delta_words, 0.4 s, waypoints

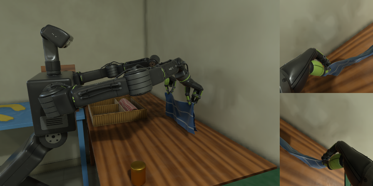R 263 288 944, 0 100 1, 95 0 30, 0, tips 15 36 125, 24 47 125, 6 48 126, -10 43 56, -22 42 51. L 186 287 1183, 0 100 -1, -96 -1 -29, 0, tips 15 -36 126, 24 -51 125, 7 -50 127, -10 -43 56, -22 -42 51. Base. Camera 488, 0 24 97, 100 2 0

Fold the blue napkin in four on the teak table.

R right 2 up 2 tipaway 0 open 1t501515495i498495498m499493496r500500500l501499500 L right 1 up 2 away 1 tipaway 0t502483494i498506498m498509495r500500500l500500500
